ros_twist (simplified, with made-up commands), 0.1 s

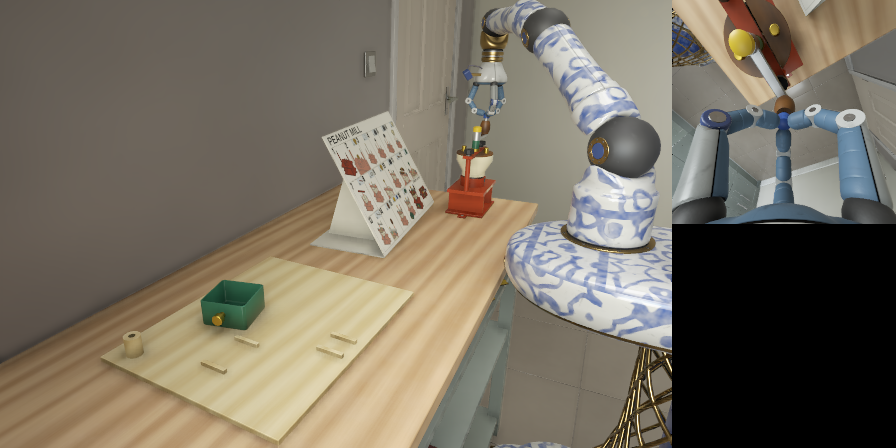R 406 -469 252, -1 7 -100, 48 -87 -6, 11, tips 0 -14 132, 12 7 131, -12 6 132. Base. Camera 83 1006 475, 46 -82 -35, -87 -48 -2

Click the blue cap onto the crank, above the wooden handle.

twist: {linear: {x: 0.001, y: -0.003, z: -0.044}, angular: {x: -0.01, y: 0.12, z: 0.00}}
gripper: {position: 0.000}
thumb: {thumb_x: 0.000, thumb_y: 0.000, thumb_z: 0.000}
index: {index_x: 0.000, index_y: 0.000, index_z: 0.000}
middle: {middle_x: 0.000, middle_y: 0.000, middle_z: 0.000}
cmd_vel: {linear: {x: 0.000, y: 0.000}, angular: {z: 0.00}}
